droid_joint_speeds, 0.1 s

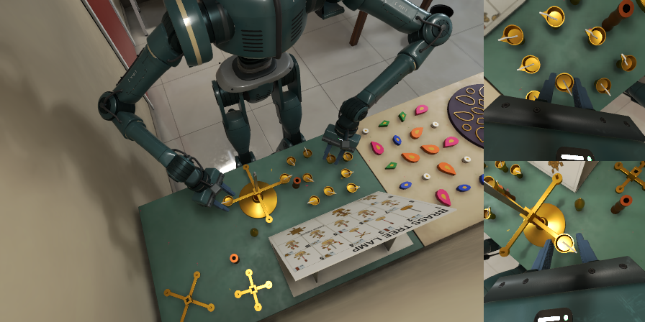R joints -4 60 -14 115 -112 57 -24, 404 -281 107, 36 41 -84, 75 -66 0, 44. L joints 59 48 -100 114 -135 50 29, 379 120 44, 23 -29 -93, -78 -63 0, 32. Torso joints 452. Base. Camera 691 -263 913, -45 8 -89, 36 93 -9

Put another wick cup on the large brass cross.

[-0.10, 0.18, 0.16, 0.14, 0.14, 0.02, 0.05, 0.59, 0.00, -0.57, 0.11, 0.22, -0.23, 0.65, 0.75, 1.00, -0.008, 0.000, 0.000, 0.00]
